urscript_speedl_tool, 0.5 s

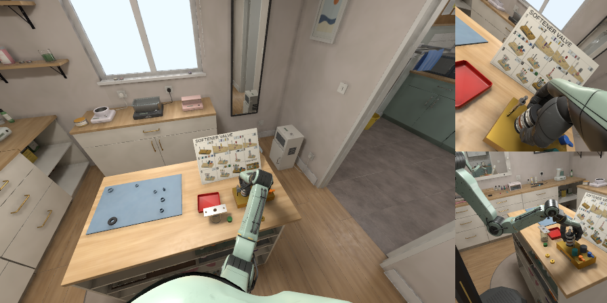R 89 766 540, 0 100 0, -25 0 97, 42, tips 20 26 149, 27 88 151, 5 86 150, -16 87 145. Camera 860, -1 67 75, 100 1 0

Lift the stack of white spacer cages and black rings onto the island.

speedl(in_tool([0.000, 0.000, 0.000, 0.00, 0.00, 0.00]), a=5)
rq_move(207)
set_thumb([0.002, 0.022, -0.006])
set_index([0.000, -0.015, -0.004])
set_middle([0.002, -0.002, -0.001])
set_ring([0.000, -0.012, 0.000])
